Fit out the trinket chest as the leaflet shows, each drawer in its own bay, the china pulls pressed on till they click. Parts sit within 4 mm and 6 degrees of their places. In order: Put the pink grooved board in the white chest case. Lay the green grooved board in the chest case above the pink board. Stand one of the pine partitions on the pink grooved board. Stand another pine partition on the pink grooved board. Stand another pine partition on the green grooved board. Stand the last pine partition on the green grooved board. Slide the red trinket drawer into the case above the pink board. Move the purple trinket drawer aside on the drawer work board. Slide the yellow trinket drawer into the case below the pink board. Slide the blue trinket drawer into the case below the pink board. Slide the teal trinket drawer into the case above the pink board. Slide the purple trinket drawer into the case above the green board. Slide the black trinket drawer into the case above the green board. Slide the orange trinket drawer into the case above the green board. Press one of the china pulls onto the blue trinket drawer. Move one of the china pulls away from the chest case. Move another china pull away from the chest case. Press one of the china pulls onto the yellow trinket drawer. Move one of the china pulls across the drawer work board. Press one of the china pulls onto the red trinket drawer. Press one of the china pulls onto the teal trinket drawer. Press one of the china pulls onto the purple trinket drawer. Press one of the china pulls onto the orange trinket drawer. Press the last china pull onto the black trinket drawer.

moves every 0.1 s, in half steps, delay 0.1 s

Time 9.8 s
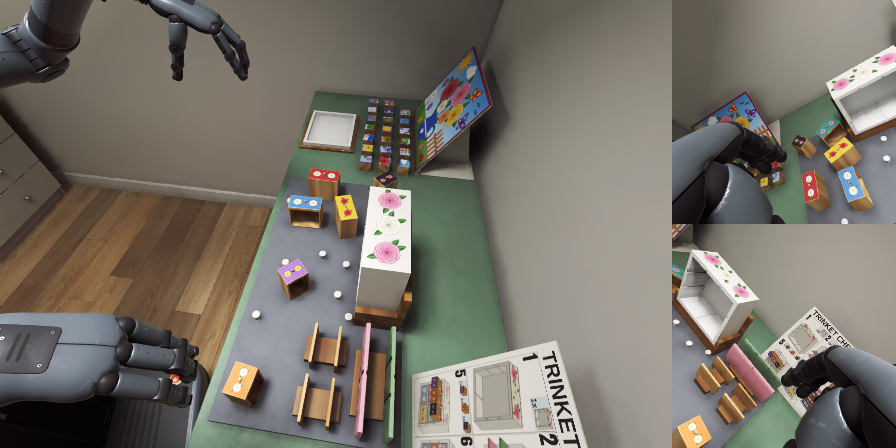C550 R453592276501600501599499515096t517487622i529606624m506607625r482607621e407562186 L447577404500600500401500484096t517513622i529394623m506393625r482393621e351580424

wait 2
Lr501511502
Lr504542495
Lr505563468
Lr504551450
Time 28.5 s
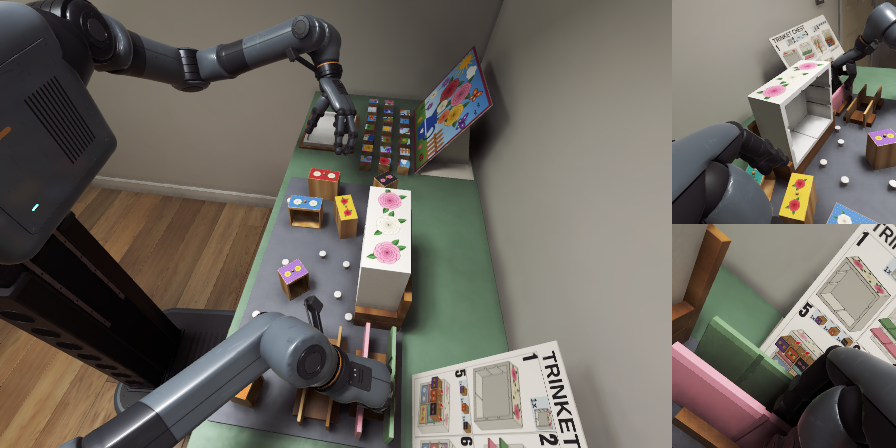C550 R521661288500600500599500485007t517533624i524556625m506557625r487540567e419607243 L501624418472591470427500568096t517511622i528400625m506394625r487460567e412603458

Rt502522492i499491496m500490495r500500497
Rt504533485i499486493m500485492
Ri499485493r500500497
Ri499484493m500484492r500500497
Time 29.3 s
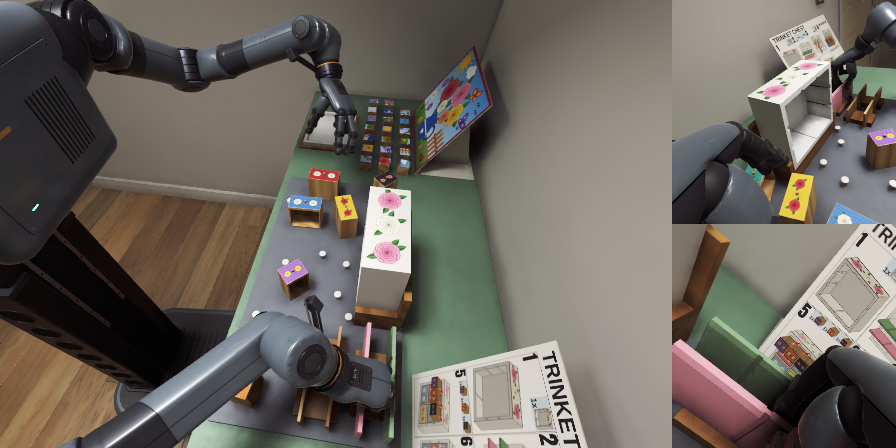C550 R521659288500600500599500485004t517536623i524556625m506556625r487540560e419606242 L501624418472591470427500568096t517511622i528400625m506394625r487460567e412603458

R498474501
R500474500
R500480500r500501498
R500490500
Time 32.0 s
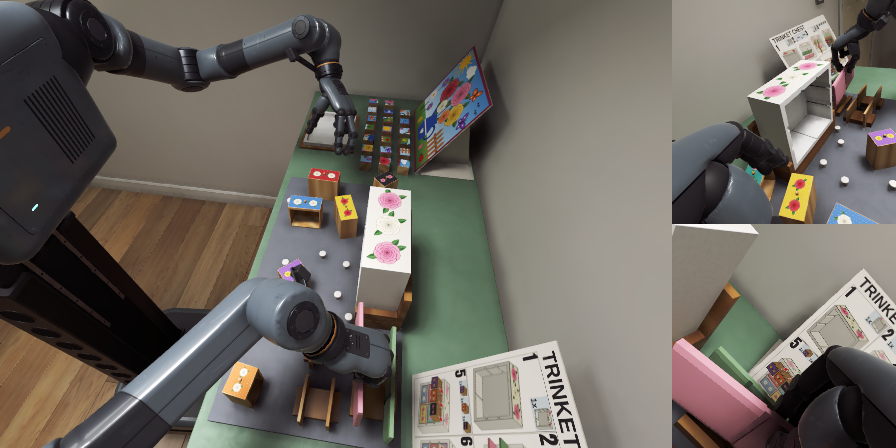C550 R517638294500599485600501502004t517536623i524556625m506556625r487542556e425598239 L501624418472591470427500568096t517511622i528400625m506394625r487460567e412603458

R472410550464462506500
R473416555462460507500e557454516
R474426556460460508500
R475438555459458506500
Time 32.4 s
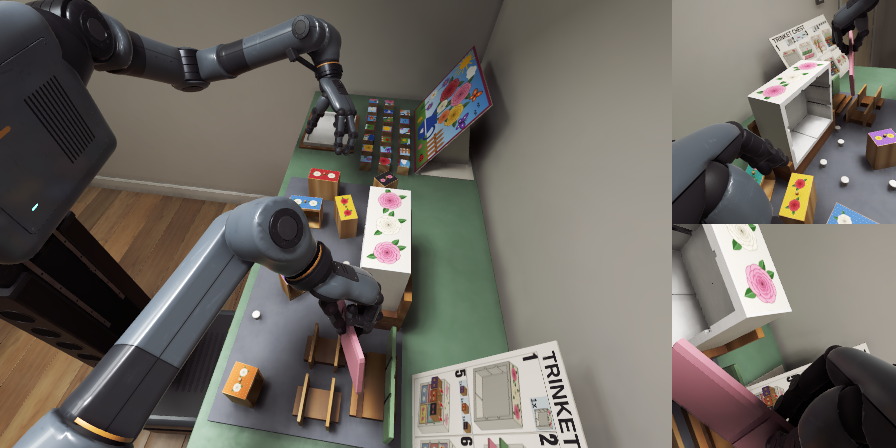C550 R511620305504590458595510529004t517536623i524556625m506556625r487542556e437589243 L501624418472591470427500568096t517511622i528400625m506394625r487460567e412603458

R475444555459456506500
R475454555460458508500
R476462552460458508500
R478470551461458505500
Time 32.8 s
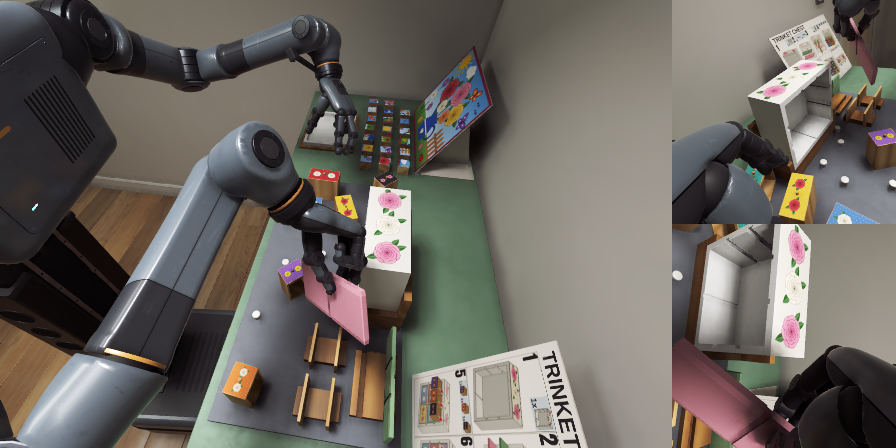C550 R506609316517574435580528553004t517536623i524556625m506556625r487542556e448582251 L501624418472591470427500568096t517511622i528400625m506394625r487460567e412603458

R478478551461458505500
R478486551460460508500
R479492550460460508500
R481502549461458505500
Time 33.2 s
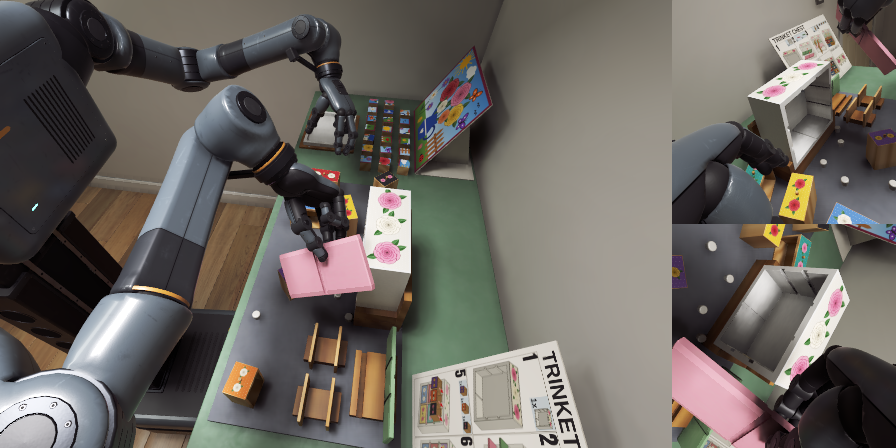C550 R502605327537553424560549563004t517536623i524556625m506556625r487542556e455576261 L501624418472591470427500568096t517511622i528400625m506394625r487460567e412603458

R482510547461458505500
R483518545462458507500
R483524545462458507500
R485532544461458505500
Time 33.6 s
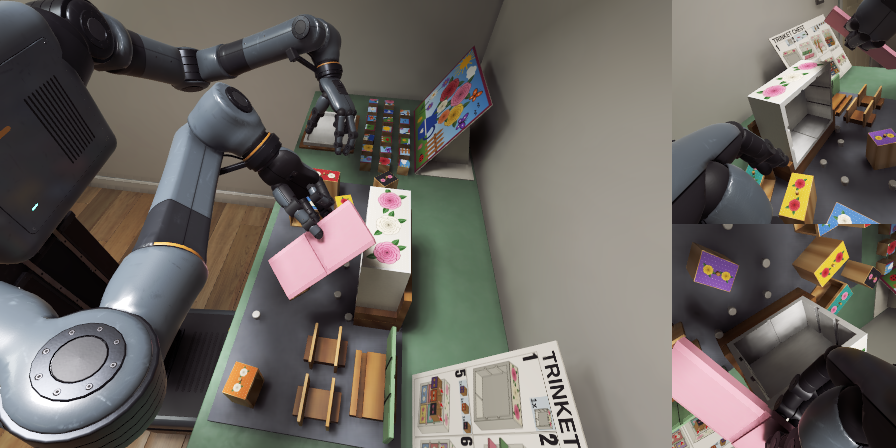C550 R499609339562529428534573559004t517536623i524556625m506556625r487542556e460573271 L501624418472591470427500568096t517511622i528400625m506394625r487460567e412603458

R486540546461458505500
R488548545462458507500
R489554542462458507500e511488548
R490562541461458505500e508494547
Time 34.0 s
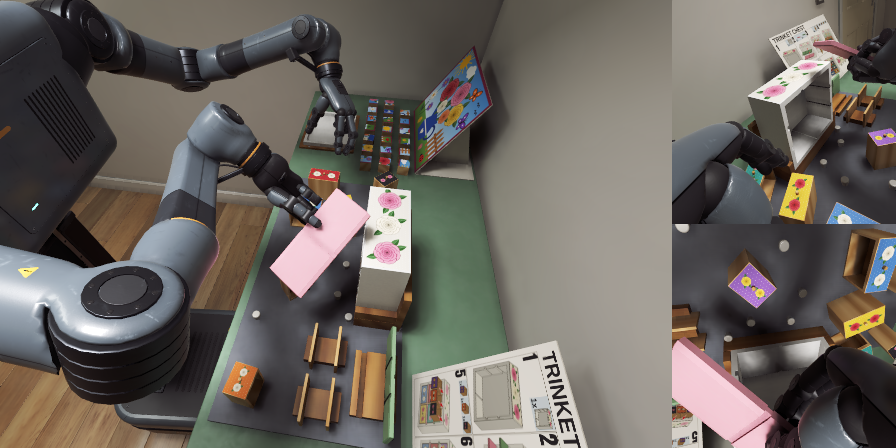C550 R498618348580515442516588544004t517536623i524556625m506556625r487542556e463571281 L501624418472591470427500568096t517511622i528400625m506394625r487460567e412603458

R492570540461458505500e504506552
R494582539462460507500e500512554
R497588537462460507500t505530486i499483492m500485492r500501500
R499594533466464507500
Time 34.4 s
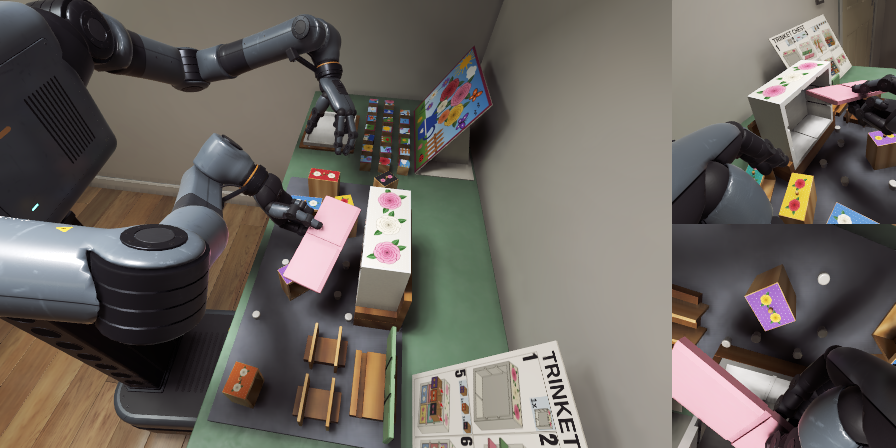C550 R497635357594504466502598518004t517536623i524556625m506556625r486542556e463573293 L501624418472591470427500568096t517511622i528400625m506394625r487460567e412603458

R503594528471468506500
R513578520477474505500
R520560513483482503500
R524536504492490502500
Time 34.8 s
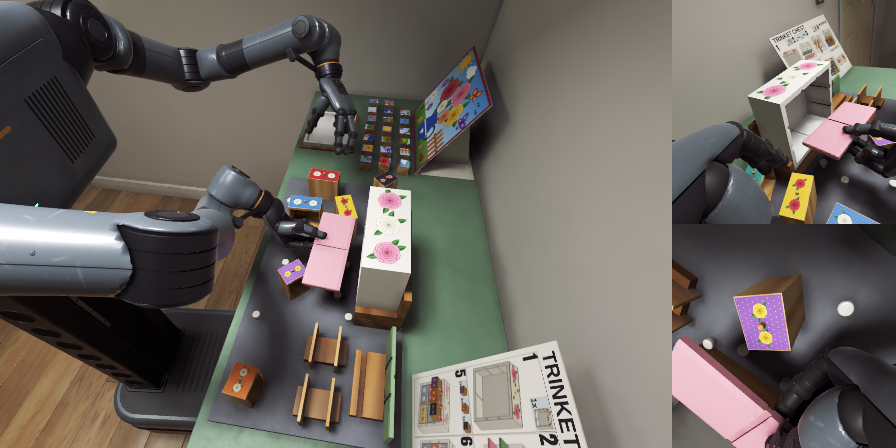C550 R500652363599502484498600499004t517536623i524556625m506556625r486543556e461579302 L501624418472591470427500568096t517511622i528400625m506394625r487460567e412603458

R522514498
R513502499501498502500
hold
hold
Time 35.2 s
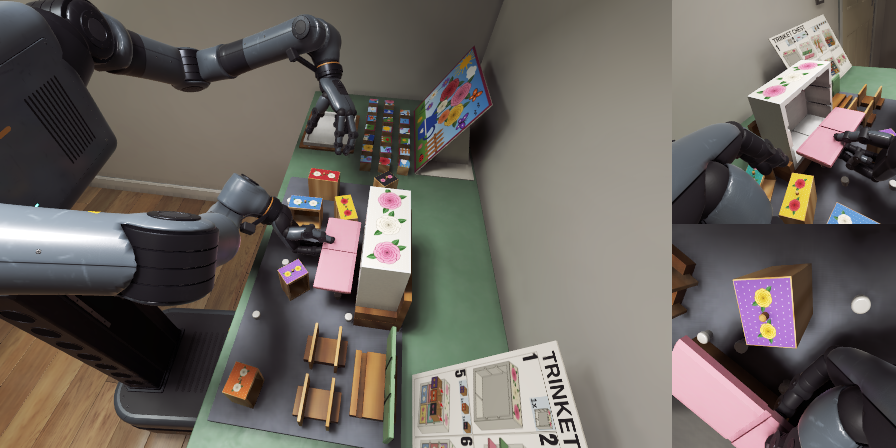C550 R504655363599503486497600499004t517536623i524556625m506556625r486543556e461579302 L501624418472591470427500568096t517511622i528400625m506394625r487460567e412603458

hold
hold
R499500498499500498500
hold
R500498500
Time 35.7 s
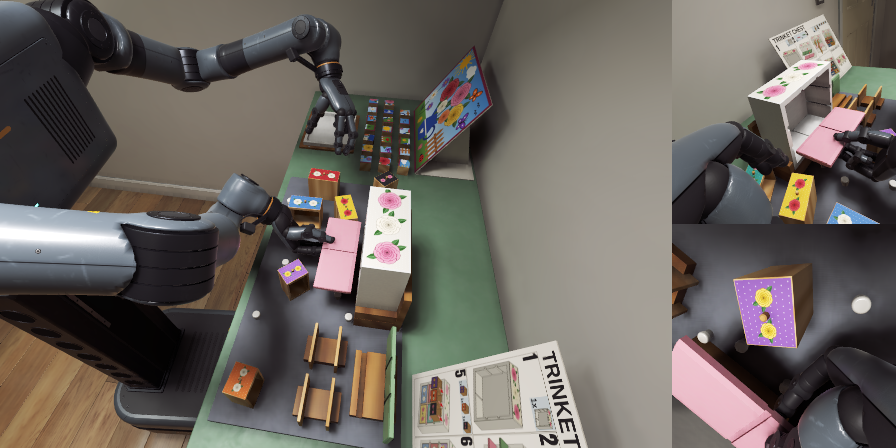C550 R503655363599502486497600498004t517536623i524556625m506556625r486543556e461579302 L501624418472591470427500568096t517511622i528400625m506394625r487460567e412603458

hold
hold
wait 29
R501500497497498499500
R501500494
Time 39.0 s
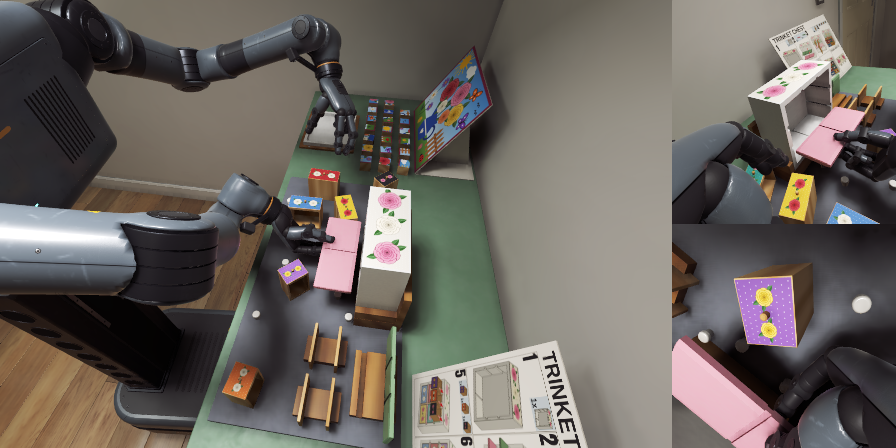C550 R504654363599502487498600497004t517536623i524556625m506556625r486543556e461579302 L501624418472591470427500568096t517511622i528400625m506394625r487460567e412603458

R502498492496498498500
R502498492
R501498494497500499500
hold
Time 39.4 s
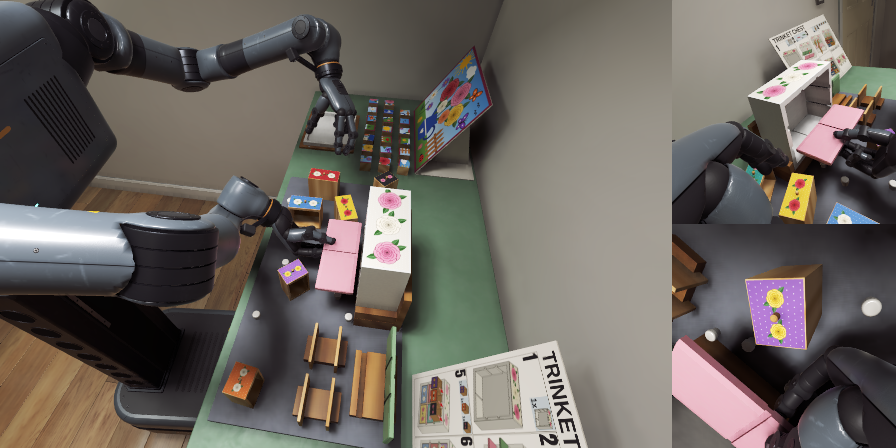C550 R504654361599501487499600495004t517536623i524556625m506556625r486543556e461579301 L501624418472591470427500568096t517511622i528400625m506394625r487460567e412603458

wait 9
Rt504530486i499482492m500486493
hold
hold
hold
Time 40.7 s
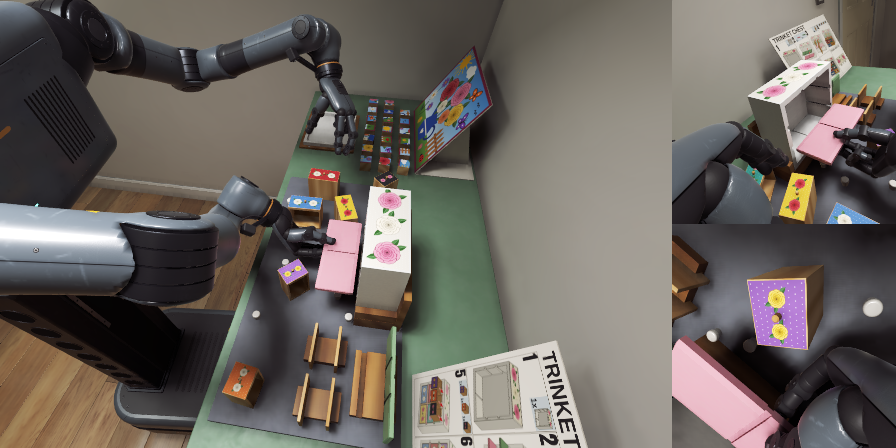C550 R504654361599501487498600495004t517536623i524556625m506556625r486543556e461579301 L501624418472591470427500568096t517511622i528400625m506394625r487460567e412603458

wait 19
R503500501500498500500
R506500499
R508498498
R509498499502500499500
R509500499
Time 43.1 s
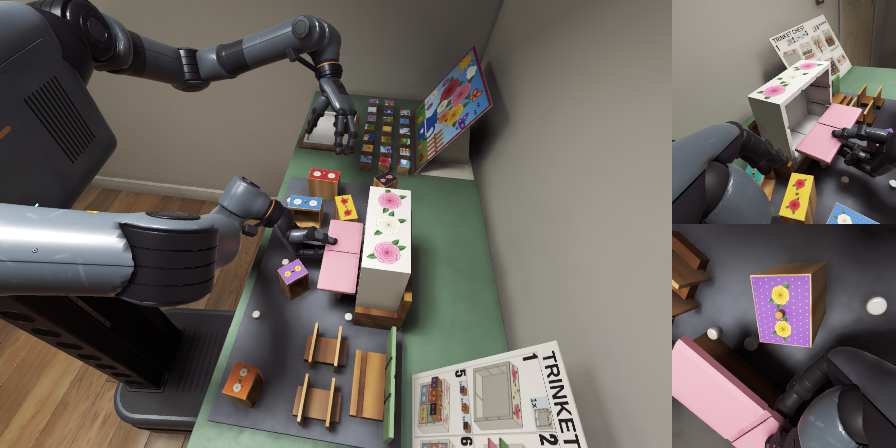C550 R505654361599501488499600495004t517536623i524556625m506556625r486543556e461578301 L501624418472591470427500568096t517511622i528400625m506394625r487460567e412603458

R511500498
R511500498
R511500498
R508500498
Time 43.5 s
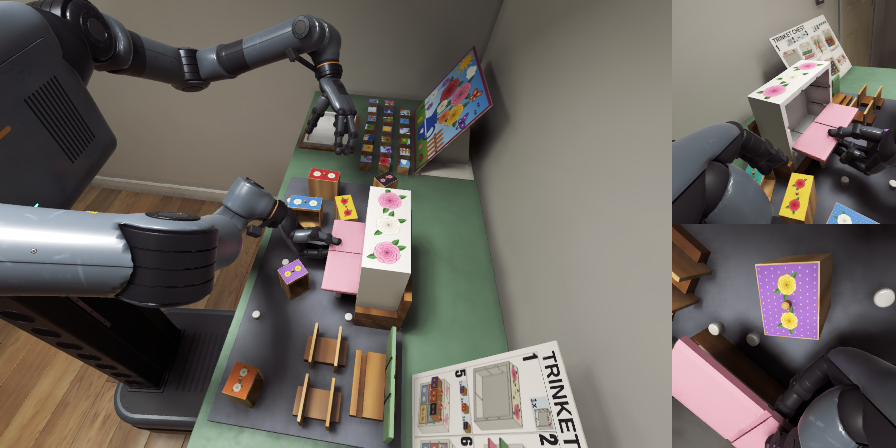C550 R508654361599501488499600496004t517536623i524556625m506556625r486543556e461578300 L501624418472591470427500568096t517511622i528400625m506394625r487460567e412603458

hold
hold
hold
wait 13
R513498499
